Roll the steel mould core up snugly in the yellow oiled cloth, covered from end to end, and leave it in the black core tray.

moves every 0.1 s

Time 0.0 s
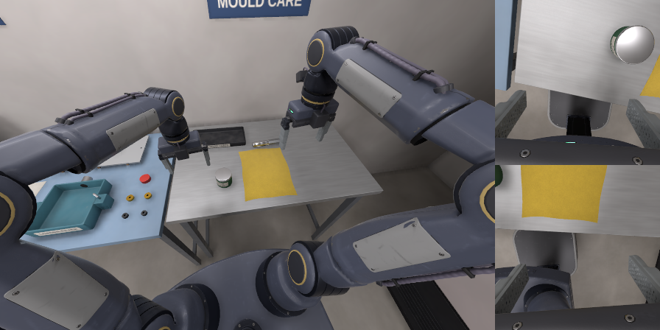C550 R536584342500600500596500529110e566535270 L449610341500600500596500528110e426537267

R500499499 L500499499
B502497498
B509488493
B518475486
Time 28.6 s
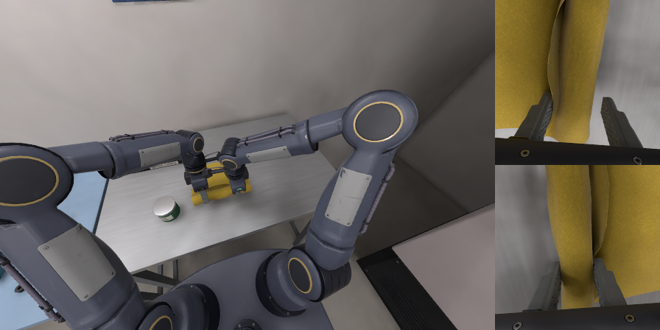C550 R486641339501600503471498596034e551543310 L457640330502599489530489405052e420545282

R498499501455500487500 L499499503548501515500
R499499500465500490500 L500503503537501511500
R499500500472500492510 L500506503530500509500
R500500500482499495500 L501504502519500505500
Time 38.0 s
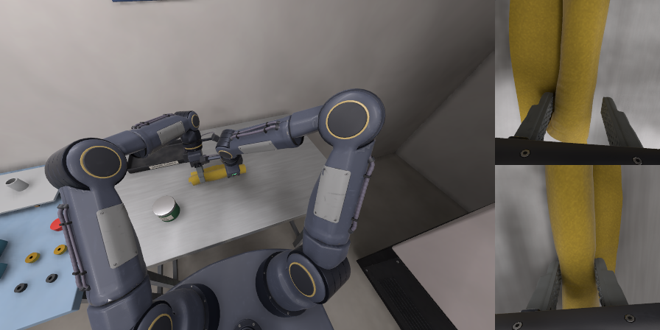C550 R479641361494597523472477593036e543545315 L451640352508595471529470409052e423557298

R498499501459500488500 L499496502540500513500
R498498501460500488500 L499501503539500512494
R499498501462500488500 L499505505538501512500
R500498500470500490510 L500506503531501510472
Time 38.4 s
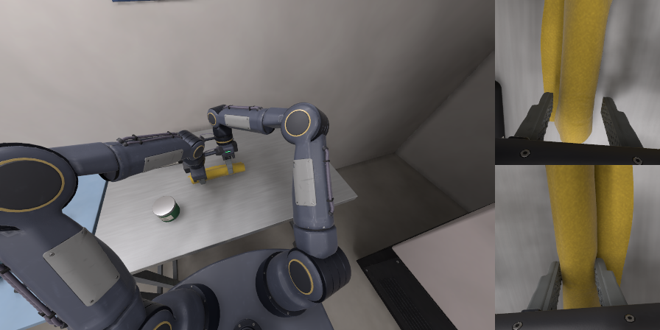C550 R478641362511592463473539588035e530565335 L450640354489595530528532409052e427541277

R501498499485499495500 L502503500516501504500
R501498499
hold
L500501500500500500500
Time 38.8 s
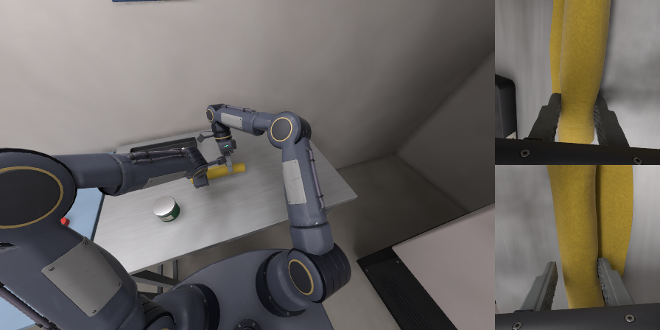C550 R478640362515586451474552582044e525571339 L450641354487589543526546415035e431539274

hold
hold
hold
R499498503516501505508e518478488 L498501501484499496500
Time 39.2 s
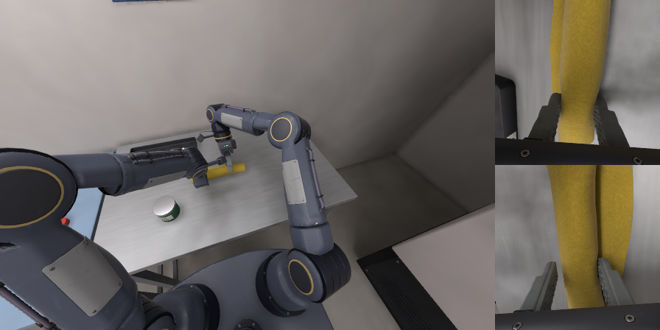C550 R478640362515587453474550583044e525571339 L450641354486590542526544414035e431539274

R498494506533501510509 L498501502469499491500
R499494505540500512500 L499502502461500487500
R500497502540500512500 L500501501459500486500
R500500502538500512500 L501501500460500486500
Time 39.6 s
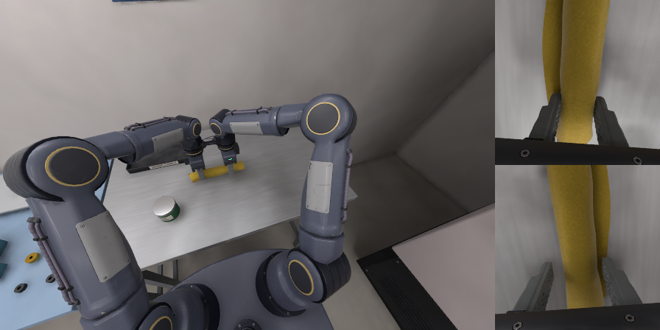C550 R478639364498600509471491595053e539551323 L450641356503599486530485406034e424551292

R499504504536500511493 L501500500464501487500
R498506503531499510471 L500499500470501489510
R498504500518499507500 L500500499481500493500
hold
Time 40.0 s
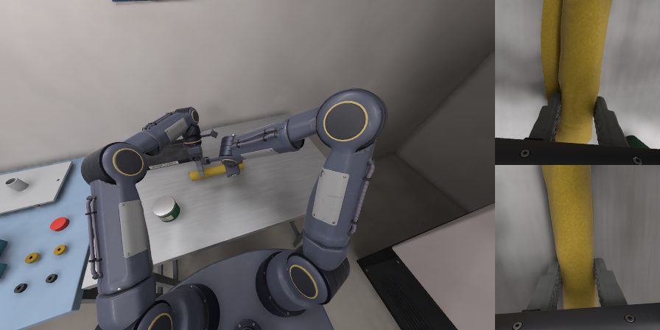C550 R478641365487589544474454585034e541542310 L450641356514587453526451417034e425570309

R500500498
hold
hold
R500500500497500499500 L500500500502500500507
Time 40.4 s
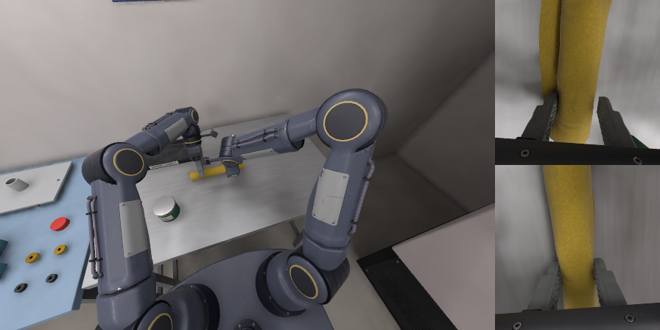C550 R477641365487589543474455585034e541542310 L450640356514587453526451417049e425571309

R500500502485500494500 L499497503509500503500
R499501503472500490500 L498495506517500505503
R499501502464500489500e488534545 L498493505522500507500
R499500501461500489500 L499493503524500507500
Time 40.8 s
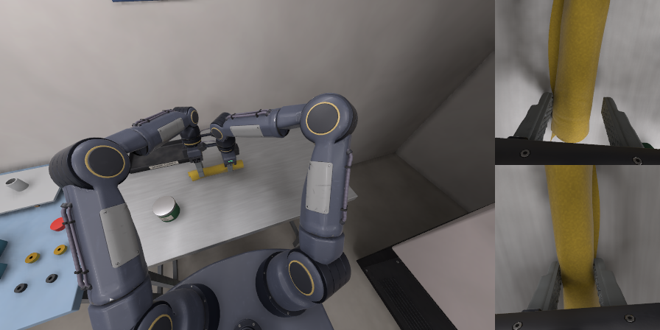C550 R477641367500600502471498596034e539551322 L449638358507597477529476407053e424560301

R499499500462500489500 L500493502524500507503
R499499500464500489500 L500494500522500507500
R500499500468499490510 L500495499519500506500
R500499499482499494500 L500497500511500503500
